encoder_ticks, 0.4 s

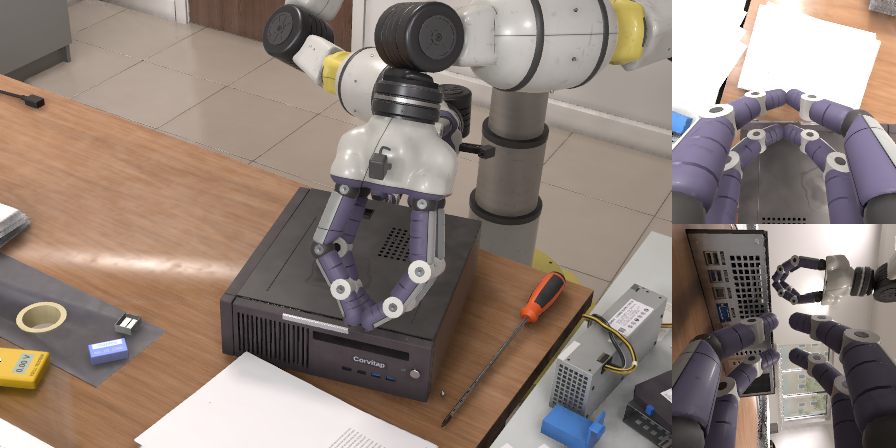R joints 36 6 -76 94 -58 -58 86, 767 186 110, 94 32 11, -11 -4 99, 14, tips 30 -20 234, 29 20 234, -29 20 234, -29 -19 235. L joints 80 20 -69 51 -129 78 -42, 1084 358 142, 44 15 -88, 33 -95 0, 0, tips 30 13 233, 29 -8 233, -29 -11 233, -29 10 234. Torso joints 591. Camera 1924 924 930, -67 -50 -55, -61 79 2
2453,2120,1186,3119,1394,1388,3031,14,30,-20,234,29,20,234,-29,20,234,-29,-19,235,2963,2277,1258,2632,584,2940,1572,0,30,13,233,29,-8,233,-29,-11,233,-29,10,234,591

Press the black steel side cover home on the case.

2452,2120,1186,3119,1392,1388,3032,14,30,-20,234,29,20,234,-29,20,234,-29,-20,235,2950,2286,1251,2653,565,2918,1587,0,30,7,230,29,2,228,-29,-1,228,-29,-1,228,591
